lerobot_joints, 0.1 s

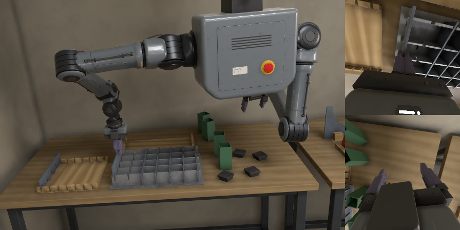R joints -14 -8 4 132 -24 -93 8, 408 -210 169, 43 4 -90, 15 -99 2, 94. L joints 62 92 -98 117 -57 -15 -80, 268 476 94, 0 0 -100, -18 -98 -1, 5. Torso joints 566. Base. Camera -1113 415 742, 93 -13 -34, -17 -98 -8
{"right_j1.pos": -13.8, "right_j2.pos": -7.7, "right_j3.pos": 3.7, "right_j4.pos": 132.5, "right_j5.pos": -23.9, "right_j6.pos": -93.1, "right_j7.pos": 8.0, "right_grip.pos": 100, "left_j1.pos": 62.0, "left_j2.pos": 91.8, "left_j3.pos": -97.7, "left_j4.pos": 116.9, "left_j5.pos": -57.0, "left_j6.pos": -14.9, "left_j7.pos": -79.9, "left_grip.pos": 5, "t1.pos": 566.2, "forward.pos": 0.0, "left.pos": 0.0, "turn_left.pos": 0.0}

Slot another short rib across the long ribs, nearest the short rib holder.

{"right_j1.pos": -13.8, "right_j2.pos": -7.7, "right_j3.pos": 3.6, "right_j4.pos": 132.4, "right_j5.pos": -23.9, "right_j6.pos": -93.1, "right_j7.pos": 8.0, "right_grip.pos": 100, "left_j1.pos": 60.9, "left_j2.pos": 90.5, "left_j3.pos": -98.4, "left_j4.pos": 115.5, "left_j5.pos": -55.3, "left_j6.pos": -15.3, "left_j7.pos": -80.4, "left_grip.pos": 0, "t1.pos": 566.4, "forward.pos": -0.2, "left.pos": 0.1, "turn_left.pos": 0.0}
